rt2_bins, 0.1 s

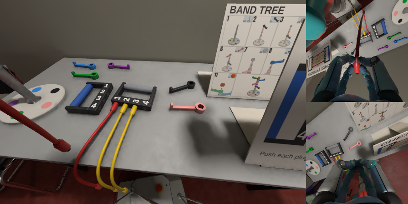R 329 -222 351, 18 3 -98, -98 -8 -18, 1, tips 0 -7 122, 8 0 123, 0 7 120, -8 0 122. L 270 67 444, 20 -18 -96, 2 98 -18, 15, tips 0 11 122, 13 0 122, 0 -17 122, -16 0 122. Base. Head -8 48. Camera 154 -11 296, 66 -9 -74, -14 -99 0

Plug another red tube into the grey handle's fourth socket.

0 128 128 128 128 128 128 255 128 128 128 128 128 128 128 128 128 128 128 128 128 128 128 128 128 128 255 128 128 128 128 128 128 128 128 128 128 128 128 127 126 139 128 128
